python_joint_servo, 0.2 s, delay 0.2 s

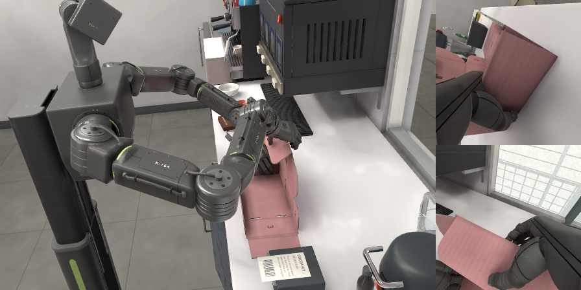R joints 75 32 -76 103 52 -62 81, 559 7 1082, -3 47 -88, 100 4 -1, 49, tips 14 5 104, 18 67 106, 4 66 105, -10 67 102, -23 69 92. L joints 62 48 -86 96 87 -34 -62, 523 122 902, 41 -2 -91, 5 100 0, 5, tips 12 -34 103, 18 -51 104, 4 -52 105, -10 -52 102, -23 -54 91. Torso joints 798. Base. Camera 315 -1042 1725, 4 86 -51, 99 -10 -8
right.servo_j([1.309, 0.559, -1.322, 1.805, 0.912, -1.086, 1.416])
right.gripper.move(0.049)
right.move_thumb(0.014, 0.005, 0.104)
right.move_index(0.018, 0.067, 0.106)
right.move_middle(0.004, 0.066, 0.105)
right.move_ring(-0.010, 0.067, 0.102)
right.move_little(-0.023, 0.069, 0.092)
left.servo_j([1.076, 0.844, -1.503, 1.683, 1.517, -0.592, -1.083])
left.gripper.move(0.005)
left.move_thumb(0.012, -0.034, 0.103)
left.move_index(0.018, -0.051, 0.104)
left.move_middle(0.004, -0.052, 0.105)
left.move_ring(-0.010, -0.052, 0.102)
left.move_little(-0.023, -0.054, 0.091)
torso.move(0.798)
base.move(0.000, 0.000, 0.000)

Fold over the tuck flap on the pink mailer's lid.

right.servo_j([1.301, 0.554, -1.326, 1.784, 0.904, -1.070, 1.403])
right.gripper.move(0.036)
right.move_thumb(0.013, 0.014, 0.104)
right.move_index(0.018, 0.062, 0.106)
right.move_middle(0.004, 0.063, 0.105)
right.move_ring(-0.010, 0.061, 0.102)
right.move_little(-0.023, 0.062, 0.092)
left.servo_j([1.056, 0.838, -1.506, 1.660, 1.528, -0.570, -1.125])
left.gripper.move(0.000)
left.move_thumb(0.014, -0.044, 0.100)
left.move_index(0.017, -0.048, 0.103)
left.move_middle(0.004, -0.049, 0.104)
left.move_ring(-0.010, -0.050, 0.102)
torso.move(0.797)
